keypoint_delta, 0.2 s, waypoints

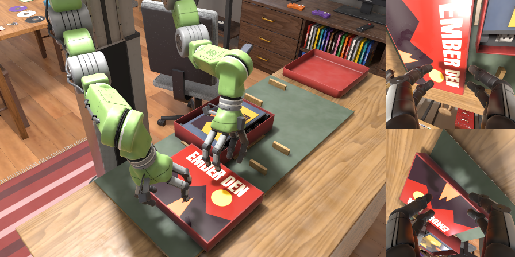R -60 637 533, 30 94 16, -96 29 7, 70, tips 18 -43 147, 18 43 147, -18 43 147, -18 -43 146. L 85 644 652, -7 94 -35, 72 29 63, 70, tips 18 43 147, 18 -43 146, -18 -43 146, -18 42 146. Base. Camera 1546, 0 63 78, 100 0 0

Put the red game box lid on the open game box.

R516503485492493554490502498t500500500i500500500m500500500r500499500 L500500500503501503497499497t500500500i500500500m500500500r500500500 B500500500
